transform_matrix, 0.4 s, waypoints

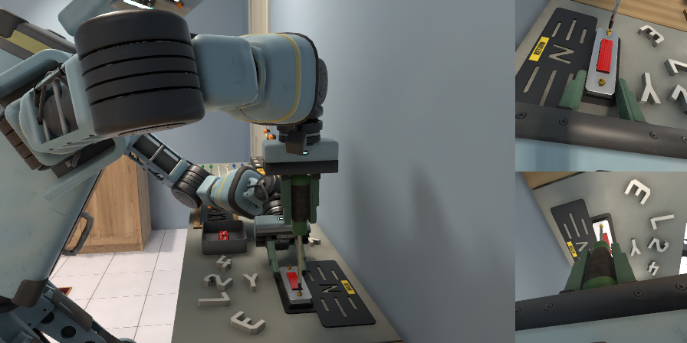R 443 -319 164, 2 1 -100, -99 15 -2, 29. L 458 -214 20, -10 -86 -50, -99 12 -1, 42. Base. Camera 235 -927 381, 22 95 -22, 97 -23 -1
right matrix: -0.151 -0.988 0.017 0.443 -0.988 0.151 0.011 -0.319 -0.013 -0.015 -1.000 0.164; gripper: 0.029
left matrix: -0.064 -0.993 -0.097 0.458 -0.496 0.116 -0.861 -0.214 0.866 -0.007 -0.500 0.020; gripper: 0.042
base: 0.000 0.000 0.000

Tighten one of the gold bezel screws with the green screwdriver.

right matrix: 0.644 -0.765 0.009 0.445 -0.765 -0.644 0.007 -0.319 0.000 -0.012 -1.000 0.165; gripper: 0.000
left matrix: -0.064 -0.993 -0.097 0.459 -0.497 0.116 -0.860 -0.214 0.866 -0.007 -0.501 0.020; gripper: 0.030
